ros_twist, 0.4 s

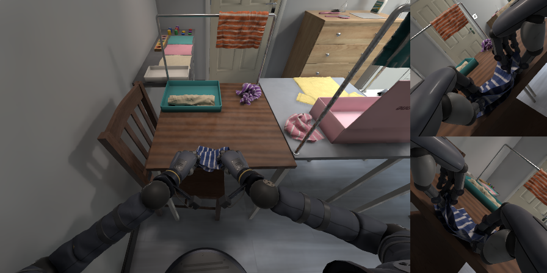R 456 -91 814, 47 18 -87, 81 31 50, 0, tips 16 42 122, 21 56 125, 4 58 124, -12 54 121, -27 56 109. L 461 7 816, 44 -24 -86, -76 42 -50, 0, tips 16 -50 120, 19 -61 126, 4 -56 123, -12 -54 121, -27 -56 109. Base. Head -4 48. Camera 129 -6 1346, 67 -5 -74, -7 -100 0

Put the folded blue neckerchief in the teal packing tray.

right_twist: {linear: {x: 0.002, y: 0.000, z: 0.032}, angular: {x: 0.00, y: 0.00, z: 0.00}}
right_gripper: {position: 0.000}
right_thumb: {thumb_x: 0.000, thumb_y: 0.004, thumb_z: -0.002}
right_index: {index_x: 0.000, index_y: -0.003, index_z: 0.000}
right_middle: {middle_x: 0.000, middle_y: -0.003, middle_z: 0.000}
right_ring: {ring_x: 0.000, ring_y: -0.006, ring_z: 0.000}
right_little: {little_x: 0.000, little_y: 0.000, little_z: 0.000}
left_twist: {linear: {x: 0.004, y: -0.001, z: 0.036}, angular: {x: 0.00, y: 0.00, z: 0.00}}
left_gripper: {position: 0.000}
left_thumb: {thumb_x: 0.001, thumb_y: -0.004, thumb_z: -0.004}
left_index: {index_x: 0.000, index_y: 0.005, index_z: -0.002}
left_middle: {middle_x: -0.001, middle_y: 0.003, middle_z: -0.001}
left_ring: {ring_x: 0.000, ring_y: 0.000, ring_z: 0.000}
left_little: {little_x: -0.001, little_y: 0.003, little_z: 0.000}
cmd_vel: {linear: {x: 0.000, y: 0.000}, angular: {z: 0.000}}
head: {pan: 0.00, tilt: 0.00}
